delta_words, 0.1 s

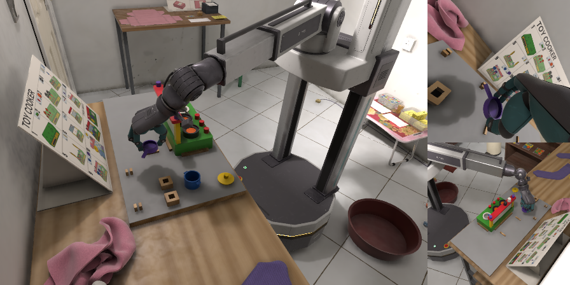R -171 535 675, -7 97 24, -96 0 -28, 40, tips 15 16 122, 24 71 123, 7 71 123, -9 30 74, -16 31 64. Base. Camera 1473, 2 61 79, 100 -4 0

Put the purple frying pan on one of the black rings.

R right 12 up 59 away 20 ccw 15 close 15t501517497i499489498m500493498r500499496l500499496 B500500500
